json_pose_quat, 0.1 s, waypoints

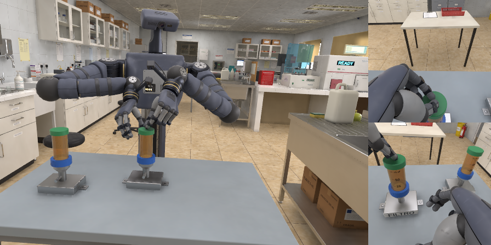R 442 -88 134, 32 39 -87, 77 -63 0, 69, tips 15 5 124, 24 89 126, 6 89 125, -10 40 66, -21 39 59. L 588 -51 201, 10 -55 -83, -99 -15 -3, 0, tips 18 -40 123, 17 -56 124, 6 -43 74, -10 -40 66, -21 -39 60. Base. Camera 1373 -81 408, -95 18 -24, 17 98 5
{"right": {"position": [0.442, -0.088, 0.134], "rotation": [0.110, -0.873, -0.414, -0.233], "gripper": 0.069, "thumb": [0.015, 0.005, 0.124], "index": [0.024, 0.089, 0.126], "middle": [0.006, 0.089, 0.125], "ring": [-0.010, 0.040, 0.066], "little": [-0.021, 0.039, 0.059]}, "left": {"position": [0.588, -0.051, 0.201], "rotation": [0.179, 0.722, -0.629, 0.228], "gripper": 0.000, "thumb": [0.018, -0.040, 0.123], "index": [0.017, -0.056, 0.124], "middle": [0.006, -0.043, 0.074], "ring": [-0.010, -0.040, 0.066], "little": [-0.021, -0.039, 0.060]}, "base": [0.000, 0.000, 0.000]}

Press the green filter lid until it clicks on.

{"right": {"position": [0.445, -0.089, 0.133], "rotation": [0.112, -0.874, -0.413, -0.232]}, "left": {"position": [0.589, -0.052, 0.179], "rotation": [0.179, 0.731, -0.624, 0.210], "gripper": 0.020, "thumb": [0.011, -0.020, 0.127], "index": [0.013, -0.067, 0.127]}}
